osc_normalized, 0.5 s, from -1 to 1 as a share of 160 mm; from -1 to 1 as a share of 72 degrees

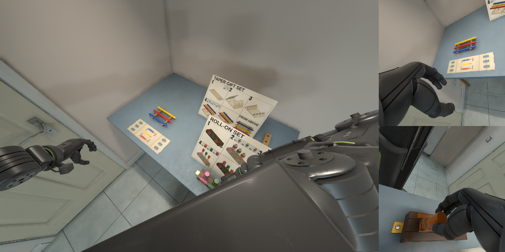R 144 -231 95, 0 -2 -100, -1 100 -2, 16, tips 12 25 104, 20 54 105, 5 54 105, -8 33 49, -18 34 44. L 422 241 320, 0 0 -100, -94 33 0, 36, tips 13 -15 104, 20 -63 105, 6 -63 105, -8 -34 55, -18 -32 50. Base. Camera 118 -27 759, 53 -22 -82, -38 -92 0

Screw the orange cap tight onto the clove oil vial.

[0.001, 0.004, 0.000, -0.001, 0.001, -0.362, 0.96, 0.003, 0.006, 0.002, 0.000, 0.000, 0.000, 0.000, 0.000, 0.000, -0.005, 0.011, -0.010, -0.003, 0.011, -0.009, 0.002, 0.000, -0.001, 0.000, 0.000, 0.000, 0.12, 0.000, 0.000, 0.000, 0.000, 0.000, 0.000, 0.000, 0.000, 0.000, 0.000, 0.000, 0.000, 0.000, 0.000, 0.000, 0.000, 0.000, 0.000]
